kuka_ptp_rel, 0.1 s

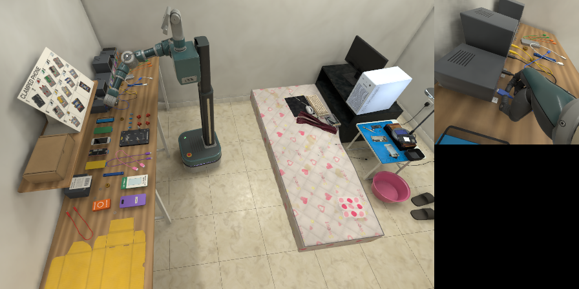R joints 82 4 -118 56 -113 93 -10, 650 -85 26, 36 -11 -93, -22 -97 3, 2, tips 19 34 107, 18 57 109, 6 45 63, -10 43 55, -22 42 50. Torso joints 701. Base. Camera 194 1417 1305, -15 -58 -80, -96 27 -1

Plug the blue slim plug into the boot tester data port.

PTP_REL {A1 -0.27, A2 -0.44, A3 0.17, A4 -1.29, A5 0.31, A6 0.18, A7 -0.19}
GRIP(0.0)
